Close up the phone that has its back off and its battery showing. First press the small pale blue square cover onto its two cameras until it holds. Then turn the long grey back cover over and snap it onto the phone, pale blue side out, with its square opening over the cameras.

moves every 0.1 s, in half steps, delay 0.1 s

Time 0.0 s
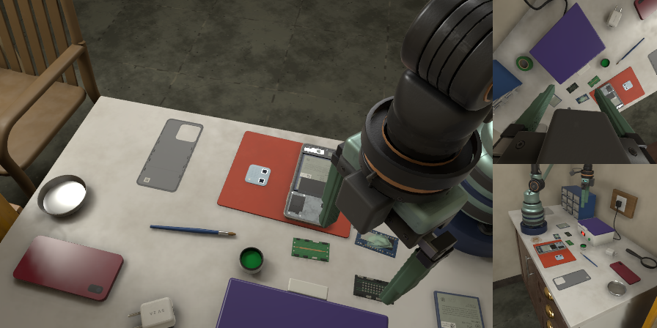C553 R528593289500600500448500586080

hold
R497504506500502500500
R493510516500506500476
R488522536500514500500
R482536557500522500500
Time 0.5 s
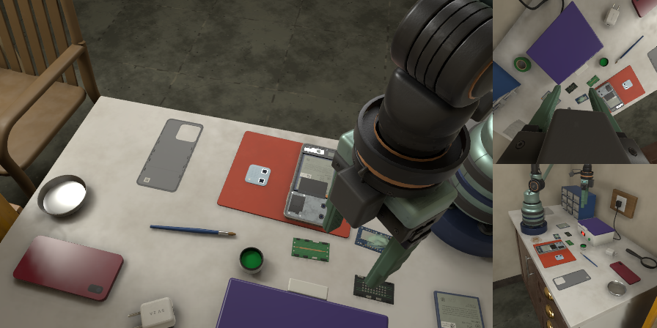C553 R527595292500600500451500587056

R474546572500526500500
R471552580500530500500
R471554583500532500500
R471554583500532500500
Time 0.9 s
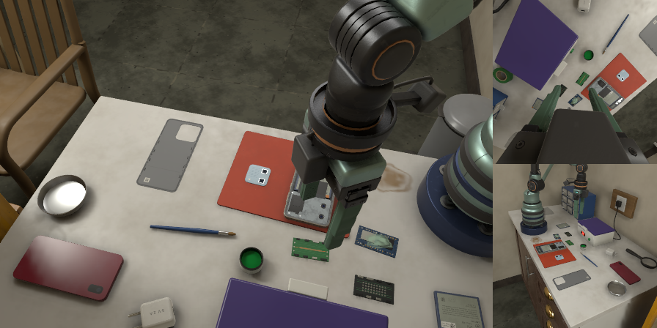C553 R522606308501600500470500596056

R471554583500532500500
R470554584499532501500
R470554584499532501500
R470554584500532500500
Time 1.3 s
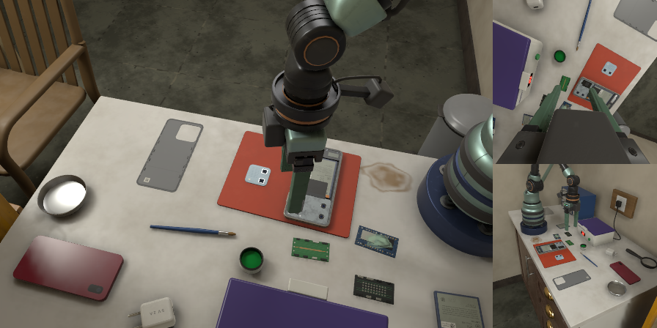C553 R515617326500600500494500600056

R470556584500532500500
R470556582500530503500
R473560573500528503500
R478566562500524500500
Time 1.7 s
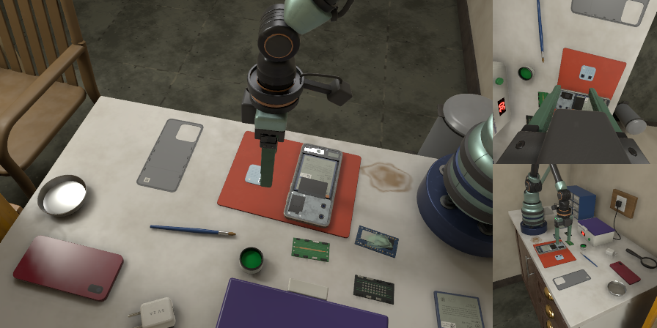C553 R509630344500600500518500598056

R484558540500514500500
R491542519500506503500
R496522507
R499508501
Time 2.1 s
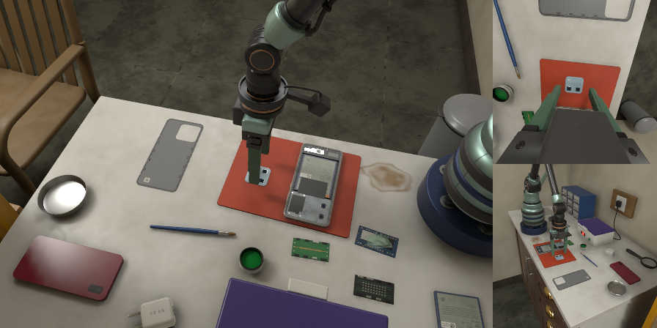C553 R507641352500600500527500596056

R500502500500500500500
hold
hold
R499504499
R497512497
